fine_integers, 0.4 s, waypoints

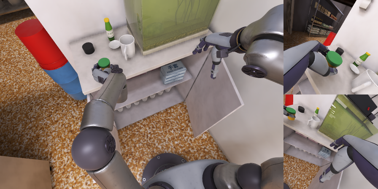R 443 -137 1209, 0 0 -100, 100 0 0, 106, tips 16 -12 136, 28 115 137, 6 116 138, -18 116 134. L 691 249 1040, 83 -31 -45, -36 -93 -1, 51, tips 17 -25 139, 26 -93 141, 5 -91 142, -15 -88 136. Camera 154 174 1623, 47 -9 -88, -26 -96 -4
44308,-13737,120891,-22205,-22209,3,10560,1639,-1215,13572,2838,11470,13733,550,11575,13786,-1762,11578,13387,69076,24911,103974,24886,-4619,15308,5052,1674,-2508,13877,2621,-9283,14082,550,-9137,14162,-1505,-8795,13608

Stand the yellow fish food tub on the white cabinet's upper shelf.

44302,-13737,120893,-22214,-22214,-1,10560,1639,-1213,13573,2838,11469,13733,550,11575,13786,-1762,11577,13388,60181,22113,102441,24868,-4743,15202,3608,1661,-4191,13593,2526,-8714,14098,550,-8583,14078,-1412,-8150,13545
